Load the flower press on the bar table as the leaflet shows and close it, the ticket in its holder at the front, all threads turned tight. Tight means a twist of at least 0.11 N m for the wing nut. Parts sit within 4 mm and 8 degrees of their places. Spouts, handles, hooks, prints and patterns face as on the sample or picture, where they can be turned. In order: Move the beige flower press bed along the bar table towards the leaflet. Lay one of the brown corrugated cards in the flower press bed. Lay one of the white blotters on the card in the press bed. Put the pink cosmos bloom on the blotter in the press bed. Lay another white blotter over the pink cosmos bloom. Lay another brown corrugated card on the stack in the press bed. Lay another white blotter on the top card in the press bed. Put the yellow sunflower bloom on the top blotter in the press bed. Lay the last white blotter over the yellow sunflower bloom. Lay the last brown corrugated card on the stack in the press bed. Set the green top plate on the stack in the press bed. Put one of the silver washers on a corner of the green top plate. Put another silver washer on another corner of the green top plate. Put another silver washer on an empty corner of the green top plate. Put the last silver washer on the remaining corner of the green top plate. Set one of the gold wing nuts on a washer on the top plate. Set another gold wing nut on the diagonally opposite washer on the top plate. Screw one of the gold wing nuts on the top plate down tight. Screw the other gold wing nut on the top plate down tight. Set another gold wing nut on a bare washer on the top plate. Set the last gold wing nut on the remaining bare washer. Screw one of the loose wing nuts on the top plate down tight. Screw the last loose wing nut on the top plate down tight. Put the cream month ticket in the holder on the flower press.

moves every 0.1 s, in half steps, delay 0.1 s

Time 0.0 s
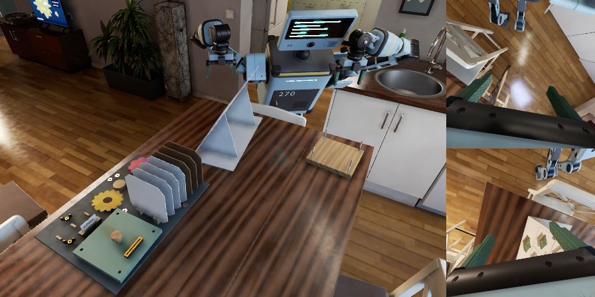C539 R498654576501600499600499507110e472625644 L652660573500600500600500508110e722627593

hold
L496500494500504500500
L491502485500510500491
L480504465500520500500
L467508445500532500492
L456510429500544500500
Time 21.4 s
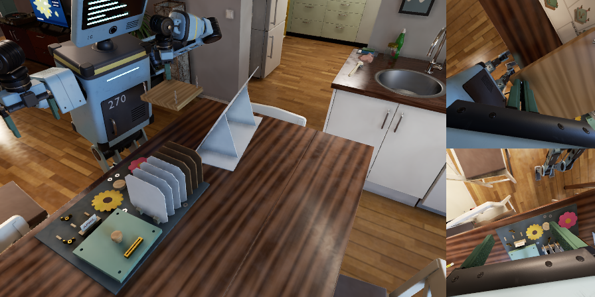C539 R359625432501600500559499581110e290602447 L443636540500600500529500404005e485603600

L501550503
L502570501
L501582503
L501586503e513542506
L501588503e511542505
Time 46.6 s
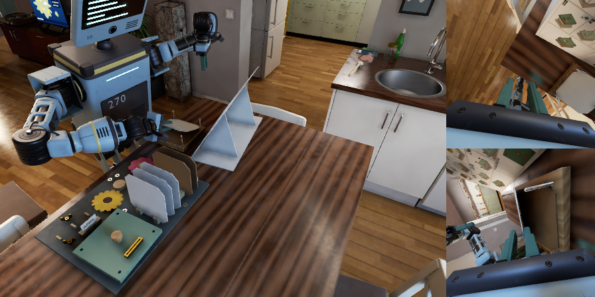C539 R444673506541549577478587456016e354637426 L478644586500600499484499401029e479625654

R492538483480502511500
R491544481486500507500
R490542483
R493538486497500501500
R496526489
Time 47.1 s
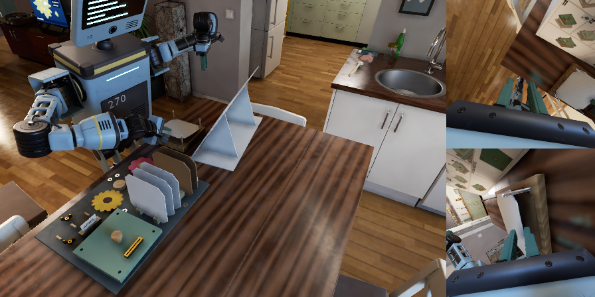C539 R442683502537563569472578444016e355632427 L478644586500600499484499401029e479625654

R496514489
R493506486
R492500483
R491498485
R495500491
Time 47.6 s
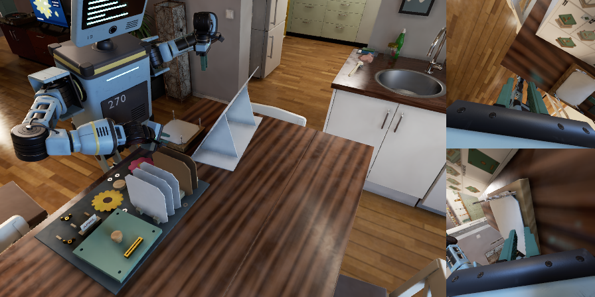C539 R440686498537563568472577443016e353634426 L478644586501600499484499401029e479625654

R499500497
hold
hold
R500486500e500486500
R499470497
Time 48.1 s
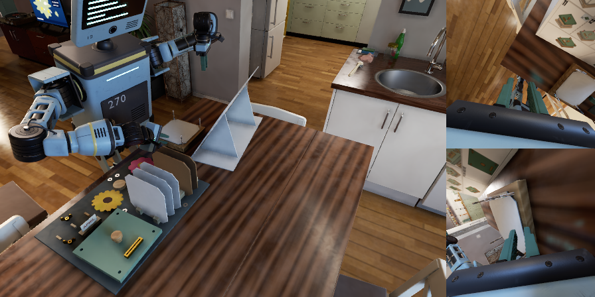C539 R439686497537563568471577444016e351635426 L478644586500600499484499401029e479625654

R492450492
R486440483497502501509
R473456460491520505500
R461484440485538511511
R449506422480546516500
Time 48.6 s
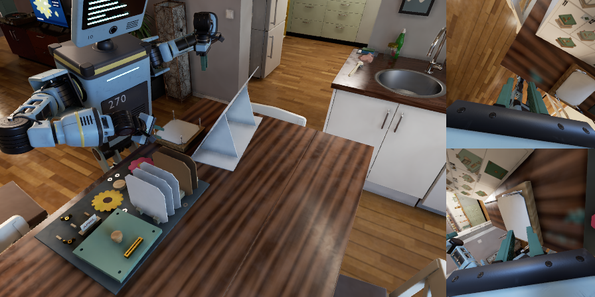C539 R435674491542567561463574443032e344627425 L478644586500600499484499401029e479625654

R442518412480550517509e413468506
R437524408482552521500e415480510
R435526407484550522507e424500511
R438526415487544520500e429518509
R446530427490538519500e447530506
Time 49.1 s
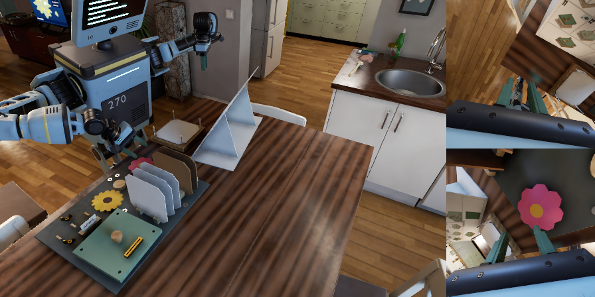C539 R418679466549583526428556458050e321620427 L478644586500600499484499401029e479625654

R465528450494526515500
R481524472496516509500
R494512489498508506500
R498504499499502502503
hold
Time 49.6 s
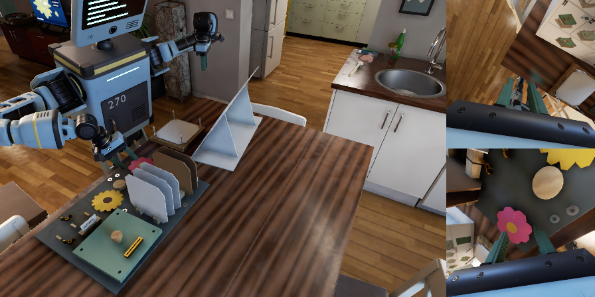C539 R411685457545588514417547471050e313625428 L478644586500600499484499401029e479625654

hold
hold
hold
R502508501
R502516501
R504520502
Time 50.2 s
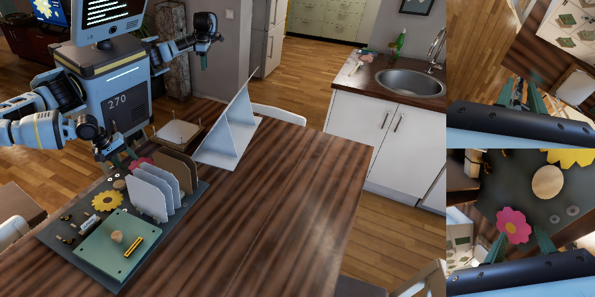C539 R411686457545588514417547470053e313625428 L478644586501600499484499401029e479625654

R506518501
R506514501e508508497
R506506502e508514497
R506502502502500496500e503510499
R506500502503500493500
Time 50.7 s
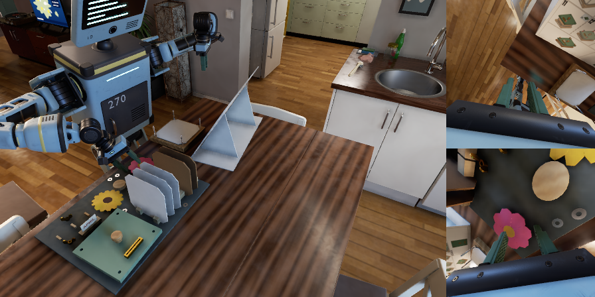C539 R413689458545588514417547470053e315627427 L478644586500600499484499401029e479625654

R506496502507500479500
R504494502511500470500
R500494500512500466500
R500494500513500464500
R500494500513500464500
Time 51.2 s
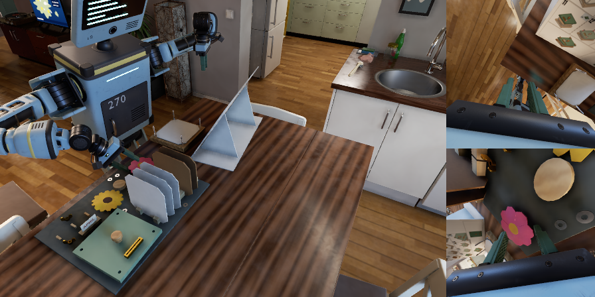C539 R413687458564574521430567475053e305633430 L478644586501600499484499401029e479626654

R502494501513500464500
R504494502512500466500
R506496501511500470500
R508498501508500477500
R508500501504500486500
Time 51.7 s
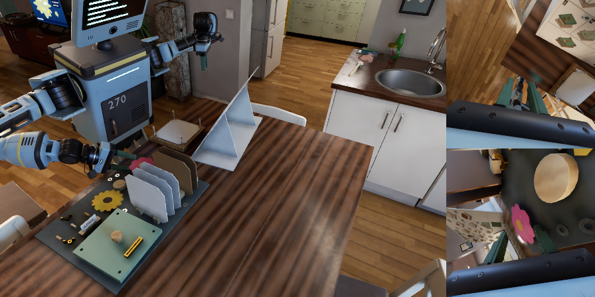C539 R413686458582550528454587483053e293640435 L478644586500600499484499401029e479626654

R508500501501500494500 L500500500
hold
hold
R502502501500500500460
R502502501500500500460
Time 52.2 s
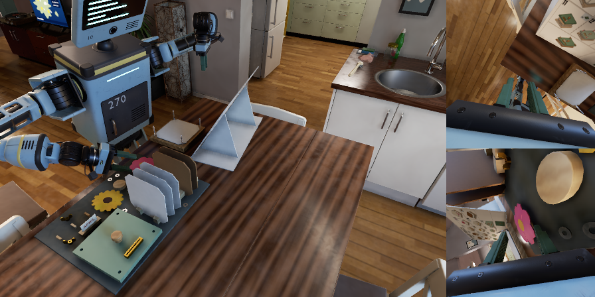C539 R414686458584546529457589484051e293640435 L478644586501600499484499401029e479626654

R503500499500500500462
hold
hold
hold
hold
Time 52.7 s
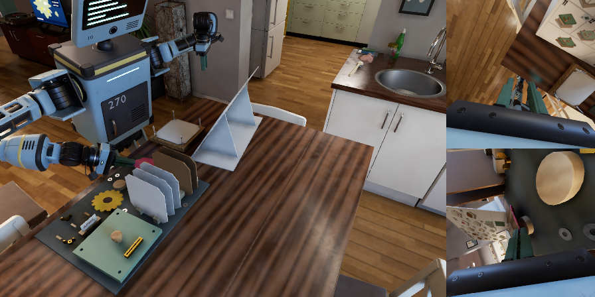C539 R414686458584546529457589484003e294640435 L478644586501600499484499401029e479626654

hold
R500500500500500500497
hold
R500494500
R500482500500500500509
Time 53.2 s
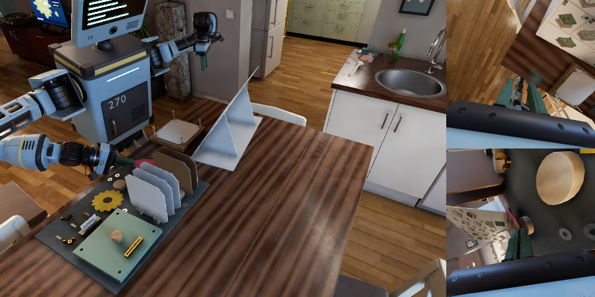C539 R414686458584546529457589484003e294640435 L478644586501600499484499401029e479626654

R500460500
R499436502
R502418505
R507410509
R517420527500492500500
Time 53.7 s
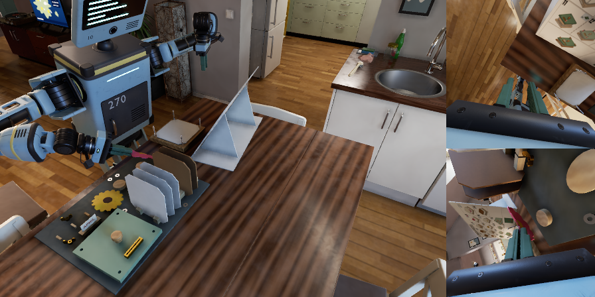C539 R415669458584546528457589484003e291639436 L478644586501600499484499401029e479626654

R529442549500480500500
R542464570499470502500
R552482583499466502500
R554494588500464500500
R553500590500464500500e613470474
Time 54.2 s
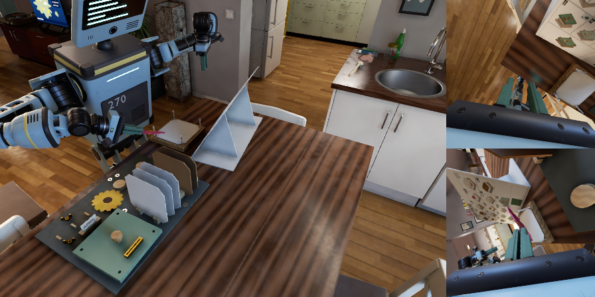C539 R425658476575547547461588473003e307632429 L478644586501600499484499401029e479626654

R553508590500464500500e616476482
R551514589500464500500
R550522587500464500500
R549532584499466502500
R546530581498466499500
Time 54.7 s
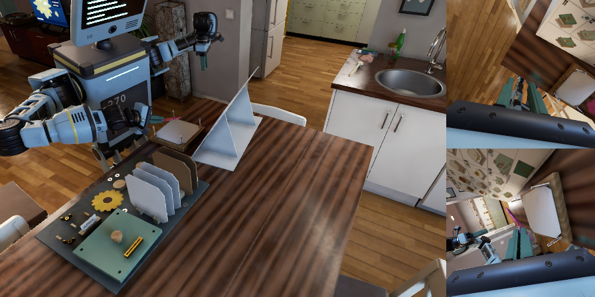C539 R440662500554548569472588461003e339628425 L478644586500600499484499401029e479625654

R542532575498468499500
R532536553500476500500
R518540525500484500500
R503542499500492500500
R494544484
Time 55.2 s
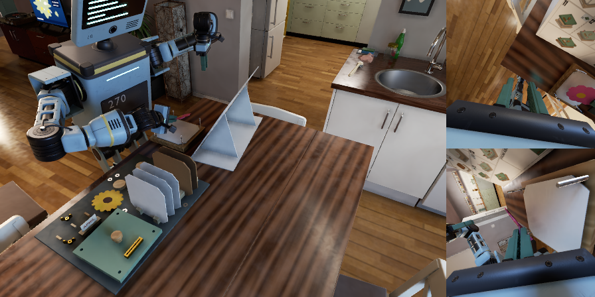C539 R448672515536548580482587455003e363637429 L478644586501600499484499401029e479625654

R490544478
R492542479
R494536482
R495530487
R497520492
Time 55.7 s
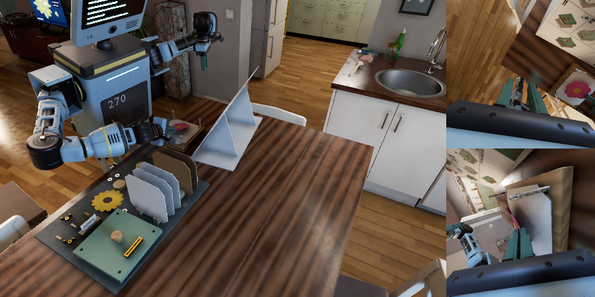C539 R446683510536548580482587455003e360645428 L478644586501600499484499401029e479625654

hold
hold
R500500500
hold
R498500499
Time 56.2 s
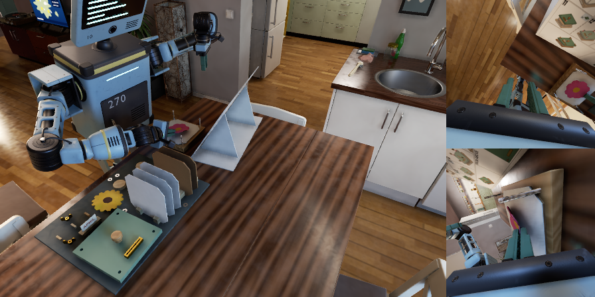C539 R446685509536549580482587455003e359646428 L478644586500600499484499401029e479625654

R497498497500504500500
R498498495500508500500
R497498497500508500500
R497498497500506500510
hold
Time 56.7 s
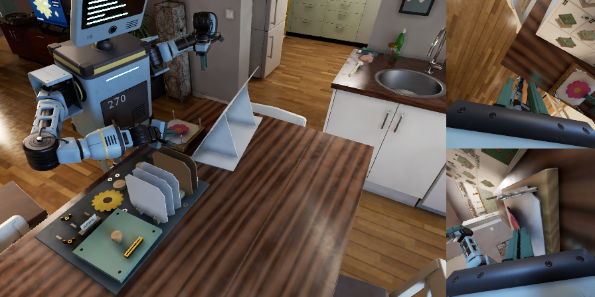C539 R445684508540549578479587456003e357645427 L478644586500600499484499401029e479625654

hold
hold
R499500497
R495500491
R493500486
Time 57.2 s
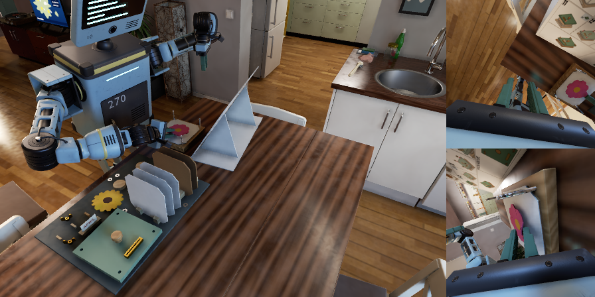C539 R445684507540549578479587456013e356645427 L478644586500600499484499401029e479625654

R491500481
R492500483
R495498487
R496496494
R499498497
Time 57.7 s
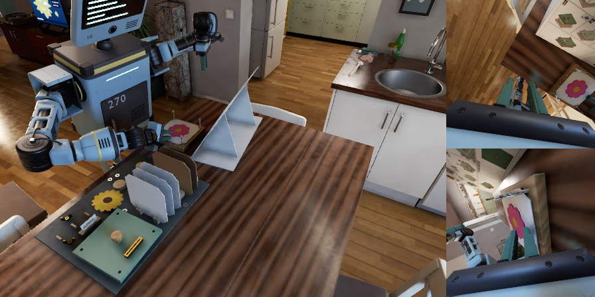C539 R443684503540549577479587456013e352645426 L478644586500600499484499401029e479625654

hold
hold
hold
R502494505494500504500
R505490513486500507500e529450504
R517490531472500514500
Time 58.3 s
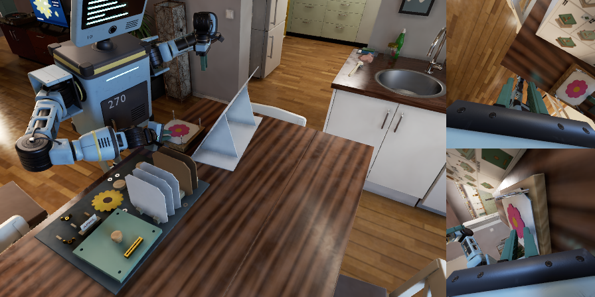C539 R443683503540550577478586455013e353644426 L478644586500600499484499401029e479625654

R526496550458502521500
R536500563447502527500e625368573
R538506569441504531500e636394599
R540506569436506532500e636434619
R538502569438504532500e629470631
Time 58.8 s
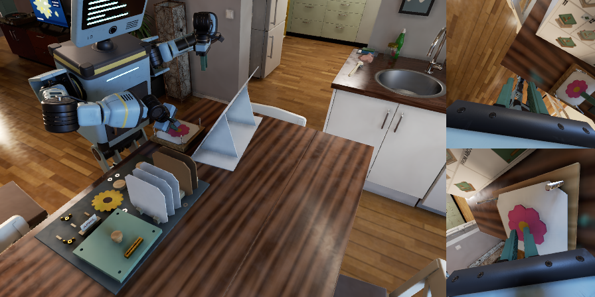C539 R451682517526583549462555426013e380615441 L478644586500600499484499401029e479625654

R533502564445504531500e609488636
R526508557454504526500e587492633
R517510538466502518500
R506512518478500510500
R500506504489500504500
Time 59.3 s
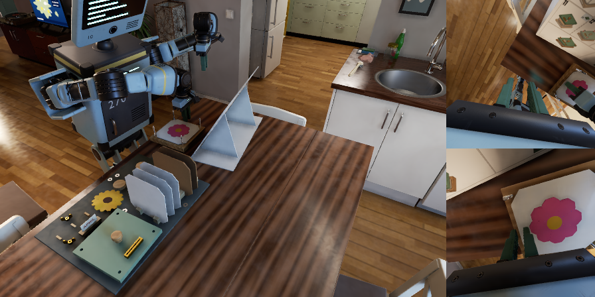C539 R459684533503600504451505413013e407611474 L478645586500600499484499401029e479625654

hold
hold
hold
R502510501
R503518499
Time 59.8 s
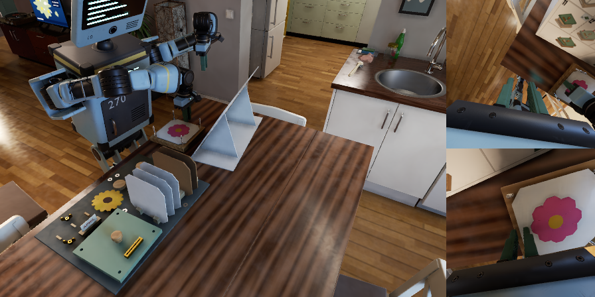C539 R459685533501600499451500413013e408610478 L478644586501600499484499401029e479625654

R501516498
R500510500
R498506499
R495502496
R495500491
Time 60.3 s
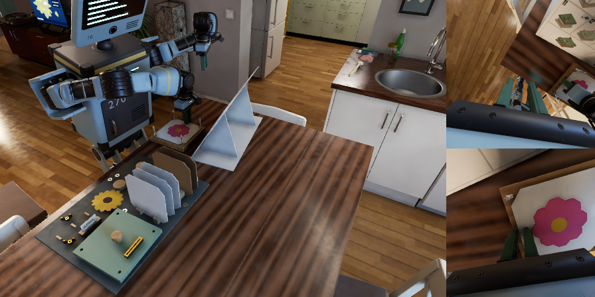C539 R459688533501600499451500413013e409612478 L478644586500600499484499401029e479625654

R496500489
hold
hold
R501498503
R502496505
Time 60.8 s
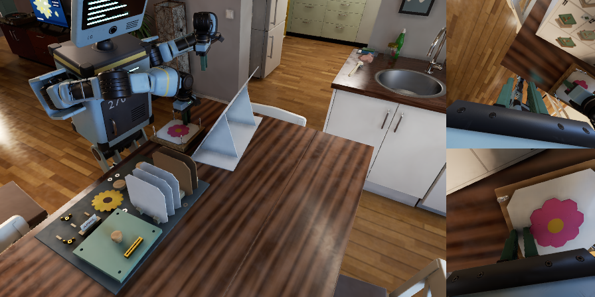C539 R458688532501600499451500413013e408612476 L478644586500600499484499401029e479625654

R502488505
R502482505
R501486503
hold
hold
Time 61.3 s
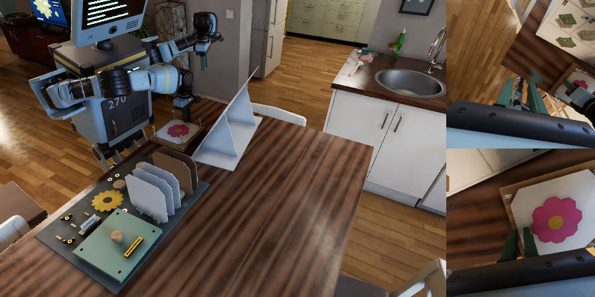C539 R459685533501600499451500413013e408611477 L478644586501600499484499401029e479625654

hold
R500486500
R500468500
R502440496
R500418489
